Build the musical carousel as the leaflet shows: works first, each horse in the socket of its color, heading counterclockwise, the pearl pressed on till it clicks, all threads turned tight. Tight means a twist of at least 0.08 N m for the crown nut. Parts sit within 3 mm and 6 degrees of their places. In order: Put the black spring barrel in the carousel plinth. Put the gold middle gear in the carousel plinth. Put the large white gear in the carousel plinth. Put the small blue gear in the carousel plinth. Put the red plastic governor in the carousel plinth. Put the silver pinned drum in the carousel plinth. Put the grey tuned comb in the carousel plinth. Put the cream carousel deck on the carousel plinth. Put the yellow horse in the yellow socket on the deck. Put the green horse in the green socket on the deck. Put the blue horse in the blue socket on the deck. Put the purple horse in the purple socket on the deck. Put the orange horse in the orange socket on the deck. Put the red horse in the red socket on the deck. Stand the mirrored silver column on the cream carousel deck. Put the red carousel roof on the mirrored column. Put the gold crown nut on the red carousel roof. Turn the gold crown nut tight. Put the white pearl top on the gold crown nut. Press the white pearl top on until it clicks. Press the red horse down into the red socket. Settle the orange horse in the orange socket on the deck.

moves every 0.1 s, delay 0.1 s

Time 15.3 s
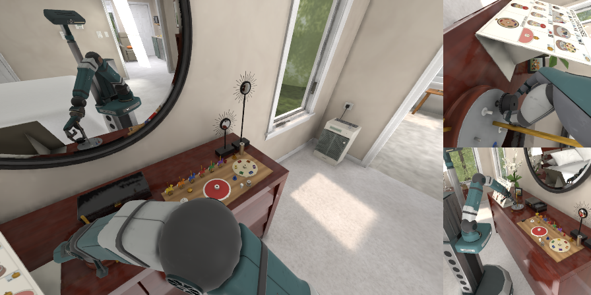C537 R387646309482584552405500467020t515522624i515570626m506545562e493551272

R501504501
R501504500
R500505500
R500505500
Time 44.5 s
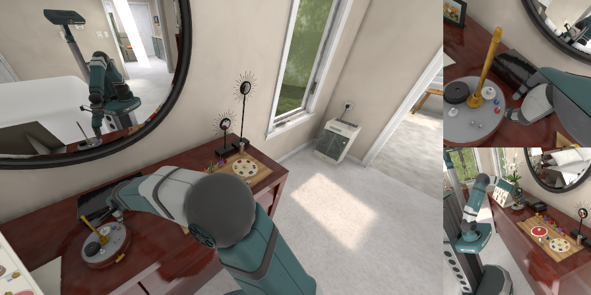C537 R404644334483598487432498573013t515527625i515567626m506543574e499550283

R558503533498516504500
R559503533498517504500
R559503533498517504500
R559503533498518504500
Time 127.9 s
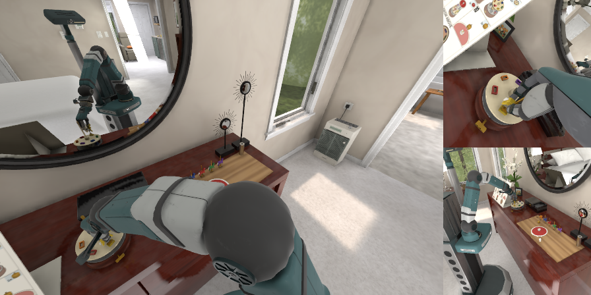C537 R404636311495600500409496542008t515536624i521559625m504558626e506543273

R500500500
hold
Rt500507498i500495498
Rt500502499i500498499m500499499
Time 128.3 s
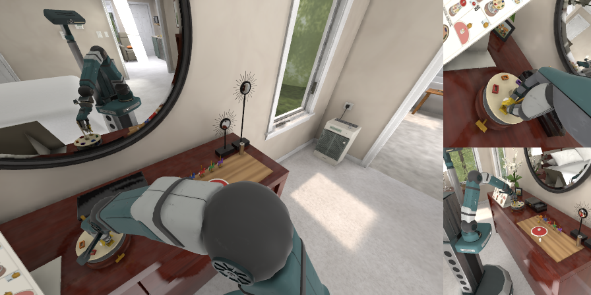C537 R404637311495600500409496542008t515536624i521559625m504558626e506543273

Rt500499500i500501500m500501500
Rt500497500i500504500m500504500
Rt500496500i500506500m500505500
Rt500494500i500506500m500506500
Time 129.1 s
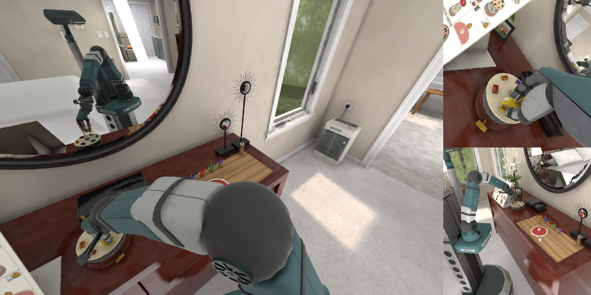C537 R404637311495600500409496542021t515529625i521565625m504565626e506543273

hold
R500492500
R500483500
R501477500t500501500
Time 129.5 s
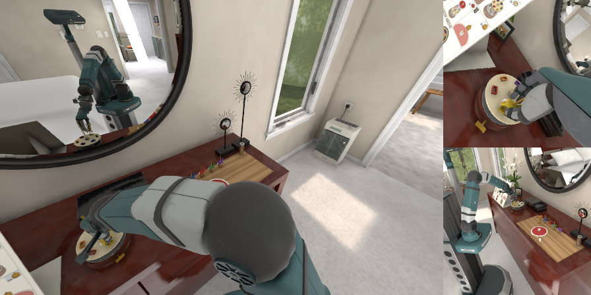C537 R404634311495600500409496542021t515529625i521564625m504565625e506543272

R501477501501500500500
R502485507504498502500
R505497515508496504500
R508512527515493507500
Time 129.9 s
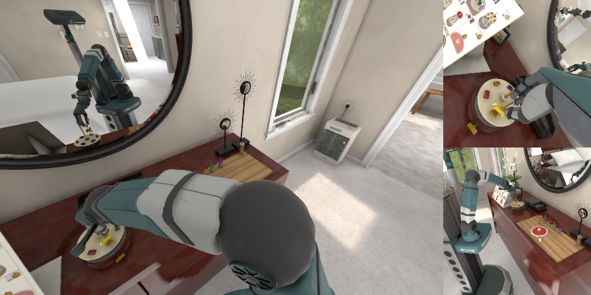C537 R405627313493600504408492539020t515530625i521564625m504565625e510541271

R511525535521492509500
R512532538524492509500
R511533535523494507500
R508529524516496504500
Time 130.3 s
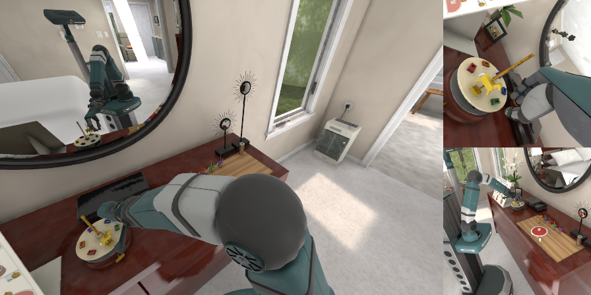C537 R408637329479592533407471523020t515530625i521564625m504564625e509542275

R505521513508498502500
R503511505503500501500
hold
hold
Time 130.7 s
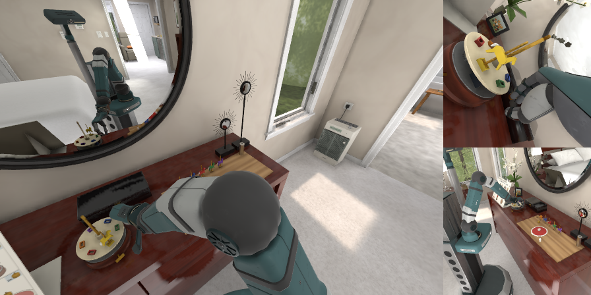C537 R410645334476587542407466517020t515530625i521564625m504564625e505545279

R500500500
Rt500496500i500503500m500503500
hold
Rt500497500
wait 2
R497501497500499500500
R494502494500498500500
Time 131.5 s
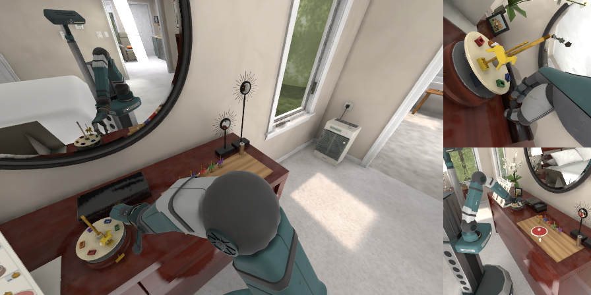C537 R410645334476587542408466517026t515526625i521567625m504567626e505545279

R493503491500498500500
R494503490500498500500
R498502491500498500500
R503501492
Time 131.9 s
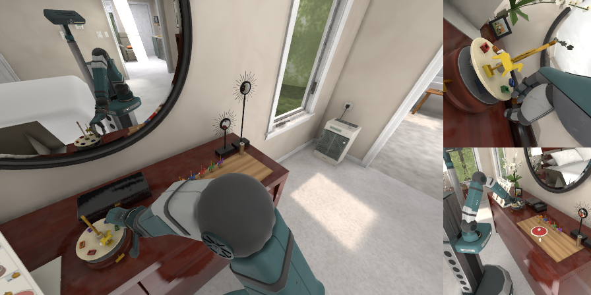C537 R407646331475587541407466514026t515526625i521567625m504567626e503546279

R508500490500499501500
R510500487500499500500
R510500485500498500500
R509500484500498500500
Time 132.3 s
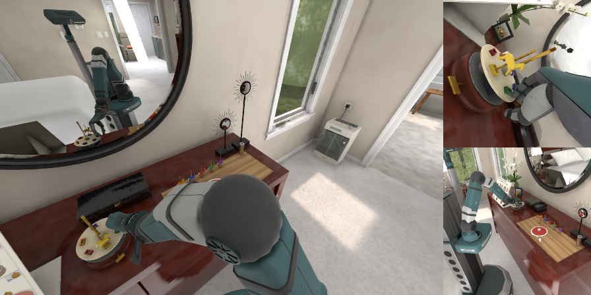C537 R409646327473587541407466513026t515526625i521567625m504567626e505545277

R506500487500498500500
R503500491
R501500495
hold
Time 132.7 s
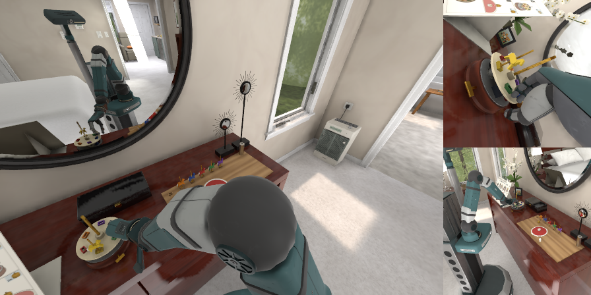C537 R413646321472587541407465510026t515526625i521567625m504567626e507543274

hold
hold
R507497501
R515494504500502500500
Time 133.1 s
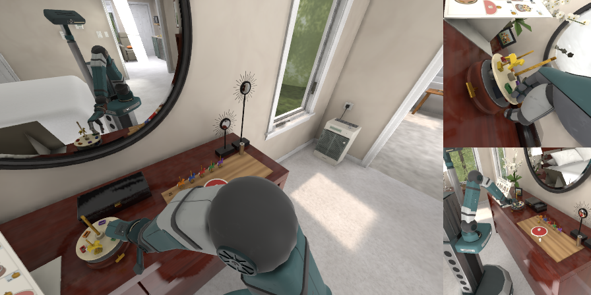C537 R413646321472587541407466510026t515526625i521567625m504567626e508543274

R522493514500505500500
R526494527499508499500
R531495540498511498500
R536494550499513498500
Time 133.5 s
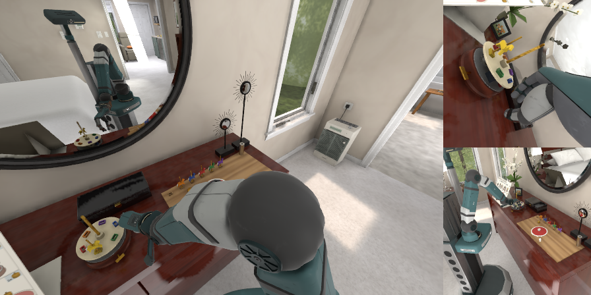C537 R423643329477588542408466519026t515526625i521567625m504567626e513540274

R540493555499514498500
R541492557499515499500
R541493558499515499500
R541494558498514498500
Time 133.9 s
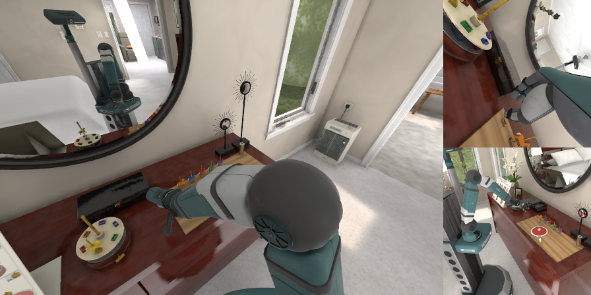C537 R438641349486589543412468536026t515526625i521567625m504567626e519539278

R542493558498514498500
R543493558499514499500
R543493558499514499500
R543493558498513499500
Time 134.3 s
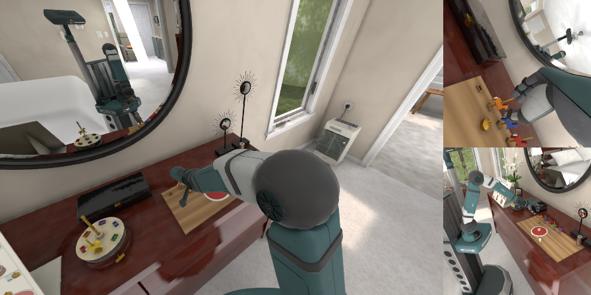C537 R455638373497591542421471555026t515526625i521567625m504567626e522540284

R543493558498513499500
R542494557499512499500
R541496555499511500500
R538500549499510500500
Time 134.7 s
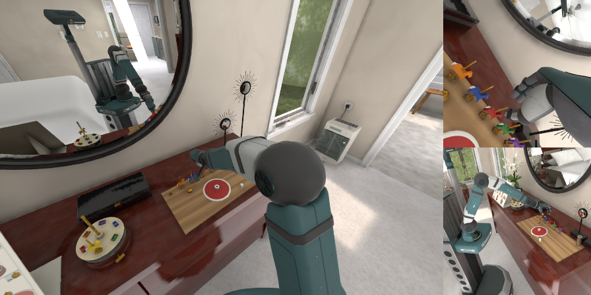C537 R475635400506592538435475571026t515526625i521567625m504567626e524544293

R527506535499507500500
R516511520
R508508509501501499500
hold
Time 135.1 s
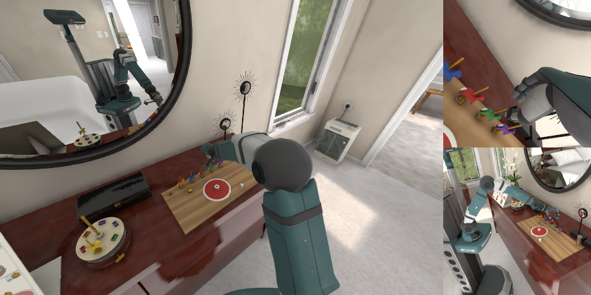C537 R485638412510593536441476577026t515526625i521567625m504567626e526548302

R502500500500500500500
hold
R500501500
R500507499
R500514498
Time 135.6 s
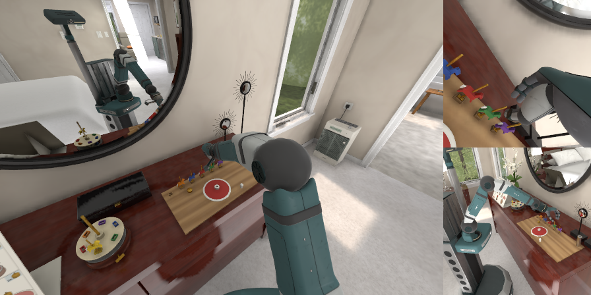C537 R485639412510593536441476577026t515526625i521567625m504567626e526549303

R500517499
R500518499
R500519499
R500519500
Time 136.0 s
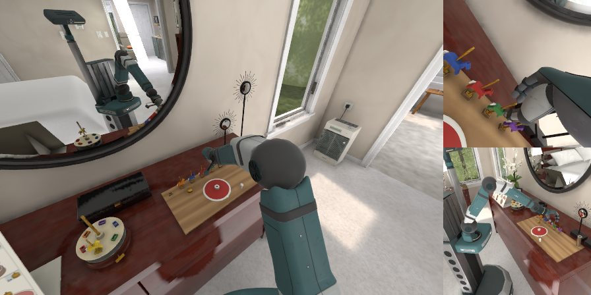C537 R485646412510593536441476577026t515526625i521567625m504567626e525551306

R500517500
R500513500
R500507500
hold
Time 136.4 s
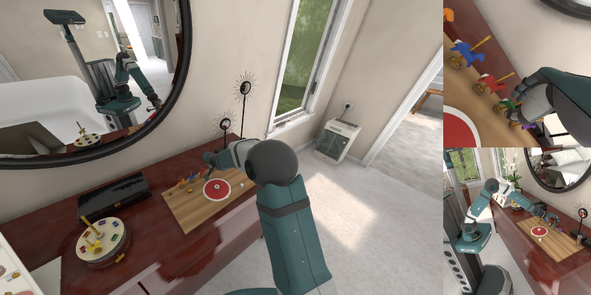C537 R485653412510593536441476577026t515526625i521567625m504567626e523553309

hold
hold
R500500500t500507500i500496500m500494500
hold
Ri500496500m500494500
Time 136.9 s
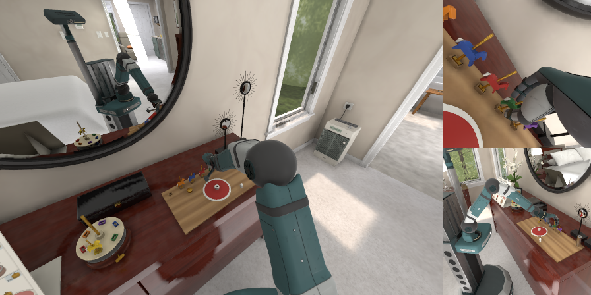C537 R485653412510593536441476577024t515527625i521566625m504566626e523554309

Rt500505500i500495500m500494500
Rt500505500m500494500
Rt500505500i500495500m500494500
Rt500500499i500495500m501499499
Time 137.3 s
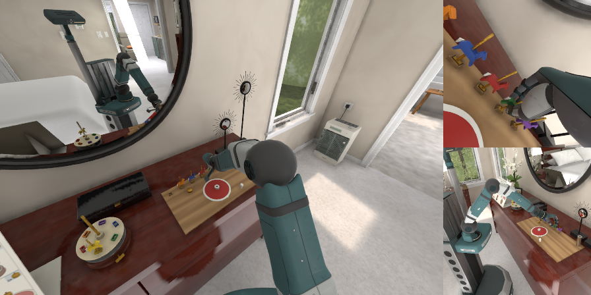C537 R485653412510593536441476577011t515534625i521561625m504559626e523554309

Rt500500499i500495500
Rt500506498i500499499m501496498
Rt501511498i500498499m500495499
Rt501515496i500496498m500494499
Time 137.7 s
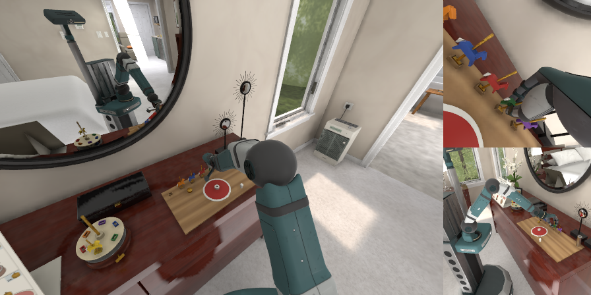C537 R485653412510593536441476577010t515533625i521557626m504558625e523554309

Rt501514496i499494498m500494498
hold
hold
hold
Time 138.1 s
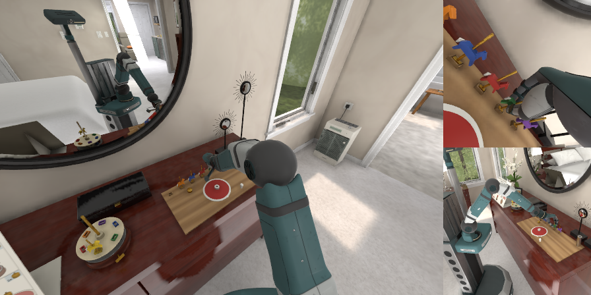C537 R485653412510593536441476577008t515535625i521558625m504558626e523554309

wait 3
R500491500
R500482496
R503480478500499500500
R504484458500498500500
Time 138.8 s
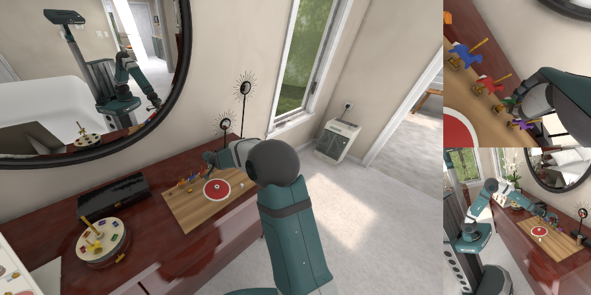C537 R485650411510593537441476577008t516535625i520558625m504557626e524552307

R491487447500495500500
R475490444500491500500
R463491448499489500500
R455491451499488500500
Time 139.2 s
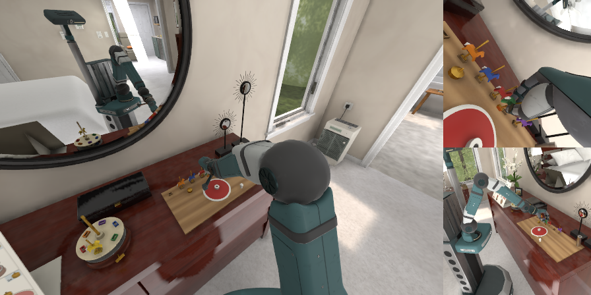C537 R481644390507592538435475572008t516535625i520558625m504557626e526542292

R452491452499487500500
R451491452499486500500
R450490452499486500500
R450490451499486500500
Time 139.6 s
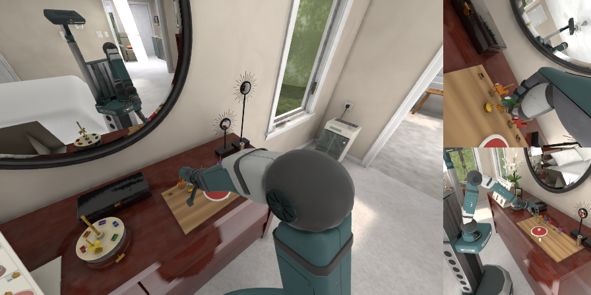C537 R464640373501592538424476560008t516535625i520558625m504557626e525539282

R449491451500486500500
R449491451500486501500
R449490451499486501500
R450490450499486500500
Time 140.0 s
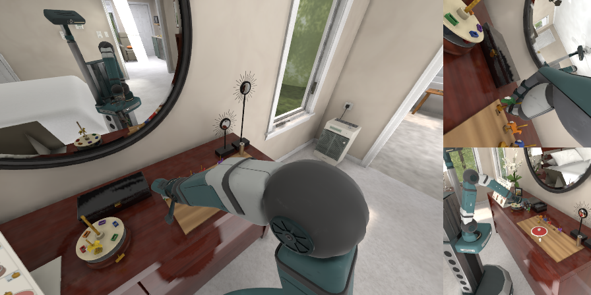C537 R440635350492592538412476541008t516535625i520558625m504557626e523538275

R450490449499486500500
R450491450499486500500
R452494452500487501500
R457498456500489501500
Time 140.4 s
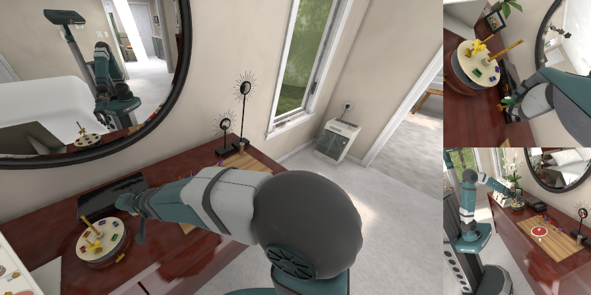C537 R419631330485593535405476522008t516535625i520558625m504557626e518538272

R469505468499492501500t499512496m500495498
R482510481499496500500
R491508490500498500500
R496502495500499501500
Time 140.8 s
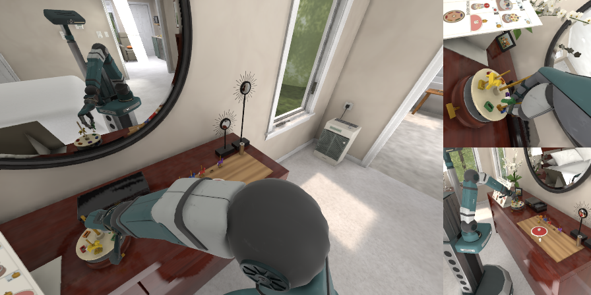C537 R406632318481593533403476511008t516535625i520558625m504557626e512540271

hold
hold
hold
hold
R501500500
